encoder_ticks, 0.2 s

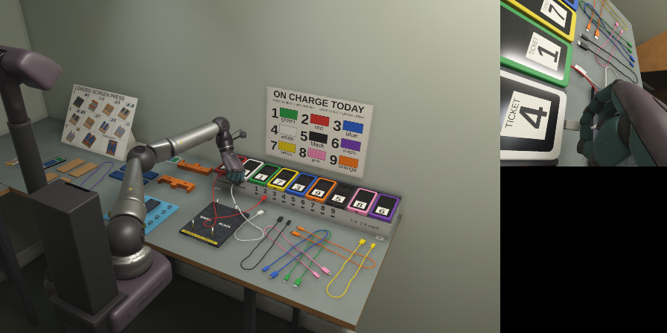R joints -32 79 -87 53 45 101 83, 626 -26 888, -13 10 -99, -36 -93 -4, 0, tips 14 41 107, 19 52 109, 7 45 62, -10 44 56, -22 42 51. Torso joints 595. Base. Camera -621 -797 1802, 76 42 -49, 49 -87 0
1679,2951,1055,2645,2559,3199,2994,0,14,41,107,19,52,109,7,45,62,-10,44,56,-22,42,51,595,0,0,2048

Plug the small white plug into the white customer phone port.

1682,2951,1056,2638,2560,3200,2996,0,21,63,90,25,30,90,7,45,62,-10,44,55,-22,42,51,595,0,0,2048
